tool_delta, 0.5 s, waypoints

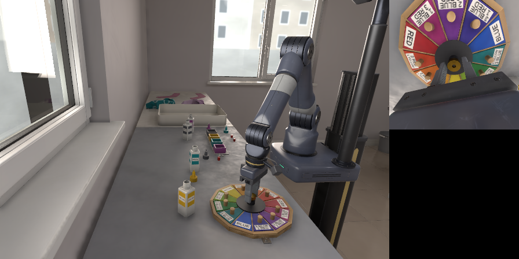R 211 477 716, 0 100 0, -65 0 -76, 39. Base. Camera 531, 1 32 95, 100 -3 0

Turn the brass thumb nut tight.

R500501500500500380461
